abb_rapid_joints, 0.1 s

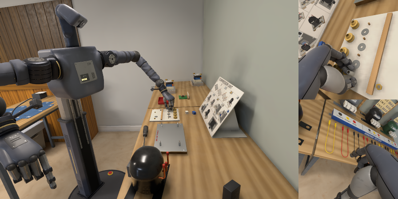R joints 73 101 -84 116 76 -43 21, 431 -480 230, 0 0 -100, 100 0 0, 72, tips 15 -12 123, 15 105 124, 6 43 74, -10 40 66, -22 39 60. L joints -2 90 -46 90 152 -16 -80, 382 520 26, 0 0 -100, -92 40 0, 15, tips 15 -32 124, 24 -61 125, 7 -61 125, -9 -40 66, -21 -39 59. Torso joints 768. Base. Camera 873 -627 538, -48 82 -32, 88 48 -8
T_ROB_R: MoveAbsJ [72.7,101.4,-83.7,115.6,75.7,-43.5,21.0], vmax, fine, tool0;
T_ROB_R: g_MoveTo 71.7;
T_ROB_R: Set_thumb [15.1,-12.3,123.0];
T_ROB_R: Set_index [15.4,105.3,123.8];
T_ROB_R: Set_middle [5.9,43.5,74.0];
T_ROB_R: Set_ring [-10.3,40.1,66.5];
T_ROB_R: Set_little [-21.6,39.0,60.2];
T_ROB_L: MoveAbsJ [-1.8,89.6,-46.0,89.6,151.7,-15.7,-80.1], vmax, fine, tool0;
T_ROB_L: g_MoveTo 14.5;
T_ROB_L: Set_thumb [15.3,-31.7,124.4];
T_ROB_L: Set_index [23.6,-61.2,125.4];
T_ROB_L: Set_middle [6.6,-61.1,125.3];
T_ROB_L: Set_ring [-9.5,-40.0,66.0];
T_ROB_L: Set_little [-21.1,-39.1,59.3];
Set_torso [768.3];
Set_base [0.0,0.0,0.0];

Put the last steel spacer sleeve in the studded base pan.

T_ROB_R: g_MoveTo 71.3;
T_ROB_R: Set_thumb [14.9,-12.0,123.1];
T_ROB_R: Set_index [15.8,105.6,124.2];
T_ROB_R: Set_middle [5.9,43.5,73.9];
T_ROB_R: Set_ring [-10.4,40.1,67.1];
T_ROB_R: Set_little [-21.4,39.0,60.0];
T_ROB_L: g_MoveTo 7.1;
T_ROB_L: Set_thumb [15.3,-36.7,124.4];
T_ROB_L: Set_index [23.6,-56.2,125.4];
T_ROB_L: Set_middle [6.6,-56.6,125.3];
T_ROB_L: Set_ring [-9.5,-40.8,65.4];
T_ROB_L: Set_little [-21.3,-39.5,58.9];
